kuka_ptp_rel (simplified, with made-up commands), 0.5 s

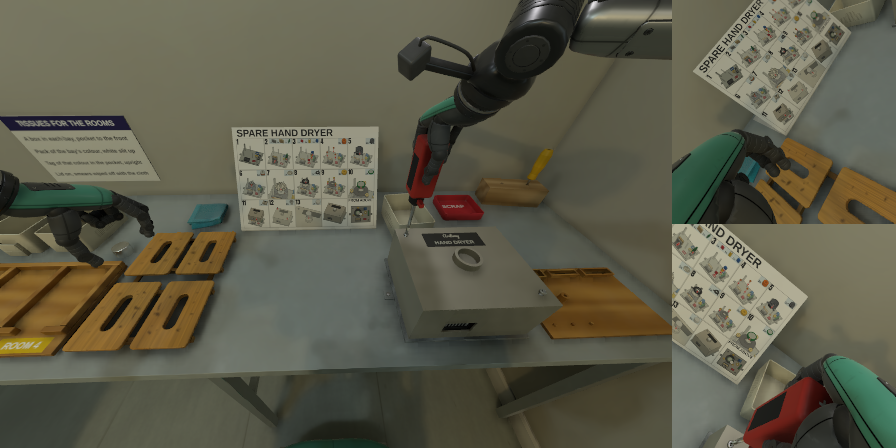R joints 142 54 -116 115 86 -69 60, 505 -172 287, 0 2 -100, 100 0 0, 35, tips 15 23 123, 17 73 125, 4 74 125, -13 62 120, -27 67 109. L joints 96 100 -79 121 100 -61 -9, 423 358 198, 0 0 -100, -87 49 0, 64, tips 15 -8 125, 23 -86 126, 6 -87 126, -10 -41 66, -21 -39 60. Torso joints 241. Base. Camera 143 -2 481, 75 -3 -66, -3 -100 0

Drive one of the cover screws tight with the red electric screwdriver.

R: PTP_REL {A1 -0.09, A2 -0.03, A3 -0.02, A4 -0.03, A5 -0.08, A6 0.07, A7 0.02}
R: GRIP(20.0)
R: SET_thumb({thumb_x -1.5, thumb_y -0.9, thumb_z 2.1})
R: SET_index({index_x 0.2, index_y -2.3, index_z -1.9})
R: SET_middle({middle_x 0.0, middle_y -0.9, middle_z -0.3})
R: SET_ring({ring_x -1.1, ring_y 6.4, ring_z 2.3})
L: GRIP(63.7)
